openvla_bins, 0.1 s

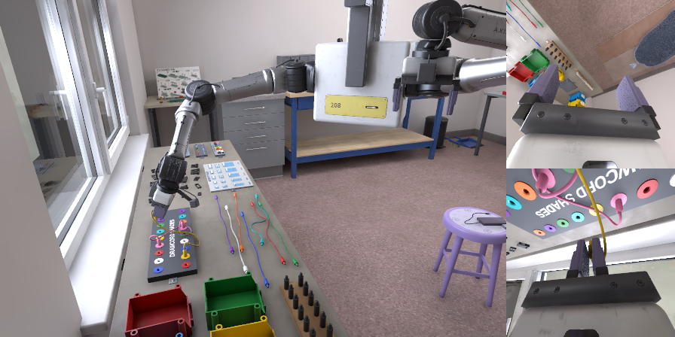R -310 147 1064, -36 83 42, -5 44 -90, 10. L 372 -137 706, 4 93 37, 87 15 -47, 94. Base. Camera 634, -4 -93 -37

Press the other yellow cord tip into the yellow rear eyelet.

128 136 131 126 129 131 0 128 128 128 128 128 128 255 128 128 128
